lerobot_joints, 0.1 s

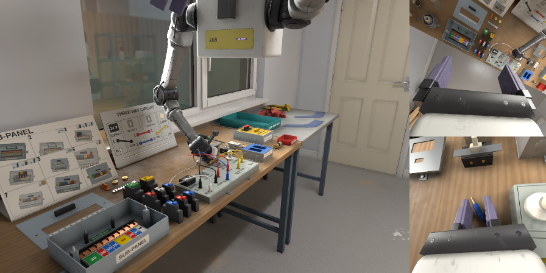R joints -5 29 -76 86 54 -84 53, -61 -154 822, -82 -6 -57, -7 100 0, 27. L joints 104 35 -84 112 -76 71 4, 468 40 1446, 12 -43 -89, -96 -26 0, 94. Torso joints 769. Base. Camera 1057 553 1336, -79 -54 -29, -56 83 0
{"right_j1.pos": -5.0, "right_j2.pos": 29.2, "right_j3.pos": -75.6, "right_j4.pos": 86.2, "right_j5.pos": 54.3, "right_j6.pos": -84.3, "right_j7.pos": 53.0, "right_grip.pos": 28, "left_j1.pos": 103.7, "left_j2.pos": 35.0, "left_j3.pos": -84.4, "left_j4.pos": 112.0, "left_j5.pos": -76.1, "left_j6.pos": 71.4, "left_j7.pos": 4.2, "left_grip.pos": 100, "t1.pos": 768.7, "forward.pos": 0.0, "left.pos": 0.0, "turn_left.pos": 0.0}

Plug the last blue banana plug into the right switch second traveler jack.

{"right_j1.pos": -5.0, "right_j2.pos": 29.1, "right_j3.pos": -75.6, "right_j4.pos": 85.9, "right_j5.pos": 54.0, "right_j6.pos": -84.0, "right_j7.pos": 53.0, "right_grip.pos": 0, "left_j1.pos": 103.8, "left_j2.pos": 35.0, "left_j3.pos": -84.4, "left_j4.pos": 111.9, "left_j5.pos": -76.0, "left_j6.pos": 71.5, "left_j7.pos": 4.2, "left_grip.pos": 100, "t1.pos": 768.4, "forward.pos": -0.2, "left.pos": 0.0, "turn_left.pos": 0.0}
